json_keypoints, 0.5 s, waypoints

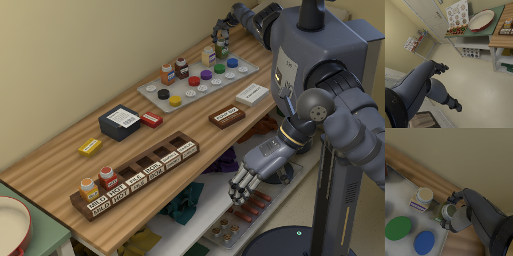R 45 -868 83, 0 0 -100, 43 -90 0, 42, tips 15 17 124, 24 75 125, 7 75 125, -10 40 60, -21 40 54. L 374 439 463, 0 0 -100, -100 0 0, 96, tips 15 12 123, 21 -106 124, 4 -106 125, -13 -107 122, -28 -104 102. Base. Camera 676 1172 1238, -17 -77 -61, -96 27 -6
{"right": {"points": [45.4, -868.6, 203.0, 31.9, -840.2, 83.1, 58.6, -896.4, 82.9], "thumb": [15.0, 17.4, 124.3], "index": [24.2, 74.5, 125.0], "middle": [6.9, 74.7, 125.3], "ring": [-9.6, 40.3, 60.1], "little": [-20.8, 39.7, 54.3]}, "left": {"points": [373.5, 439.1, 583.3, 315.5, 439.2, 463.3, 431.5, 439.1, 463.3], "thumb": [15.0, 12.0, 123.1], "index": [21.1, -105.7, 124.2], "middle": [4.0, -106.2, 125.3], "ring": [-12.5, -106.9, 121.5], "little": [-28.1, -104.4, 102.2]}, "base": [0.0, 0.0, 0.000]}

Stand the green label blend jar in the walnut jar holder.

{"right": {"points": [74.0, -833.7, 300.5, 63.7, -812.3, 180.5, 84.0, -855.0, 180.5], "thumb": [17.2, 46.5, 117.1], "index": [22.7, 60.2, 122.0], "middle": [6.1, 60.2, 121.0], "ring": [-10.0, 41.7, 56.4], "little": [-20.9, 40.6, 51.9]}, "left": {"points": [373.5, 440.5, 582.9, 315.5, 440.4, 462.8, 431.5, 440.3, 462.9]}, "base": [-0.1, 0.0, 0.000]}
